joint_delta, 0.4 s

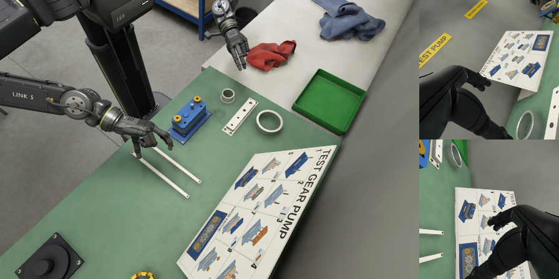R joints 106 87 -118 120 39 -22 11, 532 -348 165, 61 -23 -76, 63 72 30, 80, tips 13 -7 104, 20 86 105, 6 86 105, -8 34 55, -18 32 50. L joints 102 48 -125 125 -19 -42 95, 540 70 165, 67 -20 -72, -47 64 -61, 80, tips 13 7 104, 20 -85 106, 5 -86 105, -9 -34 55, -18 -33 50. Torso joints 728. Base. Camera 779 -466 690, -25 40 -88, 80 59 4

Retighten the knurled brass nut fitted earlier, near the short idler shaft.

R492512497478492557470501t500500500i500500500m500500500r500500500l500500500 L500500500500500499500499t500501500i500501500m500500500r500500500l500500500 B500500500
